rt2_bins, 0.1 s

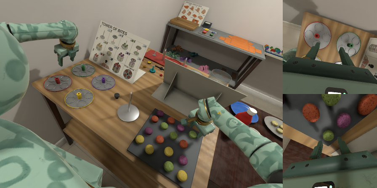R 538 -417 59, 18 -18 -97, 72 70 0, 49. L 597 374 142, 5 35 -94, 99 -16 -1, 64. Base. Camera 98 -188 605, 70 13 -70, 34 -93 16

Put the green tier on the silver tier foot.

0 128 128 128 128 128 128 142 134 127 125 130 127 114 114 128 128 128
